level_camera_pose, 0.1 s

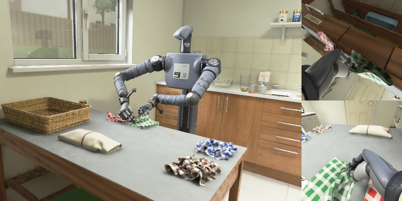R -99 432 1415, 58 76 -30, -42 -3 -91, 0, tips 16 34 123, 23 45 124, 6 44 124, -10 43 56, -22 42 51. L -35 435 1504, -8 15 -98, 83 -54 -15, 0, tips 5 -44 122, 22 -41 122, 8 -55 128, -10 -43 56, -22 -41 51. Base. Camera 463, 1 21 98, 100 -4 0
R475608604558576470458497409000t500500500i500500500m500500500r500500500l500500500 L491609626492515402583446485000t500500500i500500500m500500500r500500500l500500500 B500500500

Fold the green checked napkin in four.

Rt504534483i494484491m498485489l501499500 Lt515464480i495511493m496526484
